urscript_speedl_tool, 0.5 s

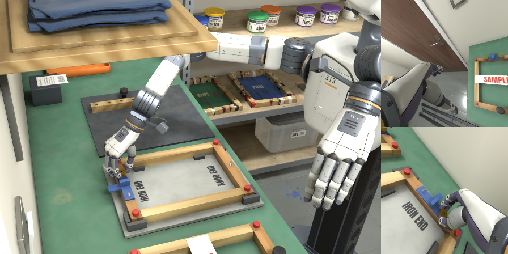R -164 860 1031, 1 100 0, -76 0 -65, 17, tips 15 30 124, 24 61 125, 6 64 126, -10 40 63, -21 39 56. L 265 512 611, 0 100 0, 59 0 81, 96, tips 15 12 123, 21 -106 124, 4 -106 125, -13 -107 122, -28 -104 102. Base. Camera 924, 3 56 83, 100 -5 0

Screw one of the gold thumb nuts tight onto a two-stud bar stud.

speedl(in_tool([0.000, -0.001, -0.002, -0.01, -0.01, 1.20]), a=5) # right
rq_move(250) # right
set_thumb([0.000, 0.000, 0.000]) # right
set_index([0.000, 0.000, 0.000]) # right
set_middle([0.000, 0.000, 0.000]) # right
set_ring([0.000, 0.002, -0.008]) # right
set_little([-0.001, 0.001, -0.005]) # right
speedl(in_tool([0.000, 0.000, 0.000, 0.00, 0.00, 0.00]), a=5) # left
rq_move(0) # left
set_thumb([0.000, 0.000, 0.000]) # left
set_index([0.000, 0.000, 0.000]) # left
set_middle([0.000, 0.000, 0.000]) # left
set_ring([0.000, 0.000, 0.000]) # left
set_little([0.000, 0.000, 0.000]) # left
set_base([0.000, 0.000, 0.000])
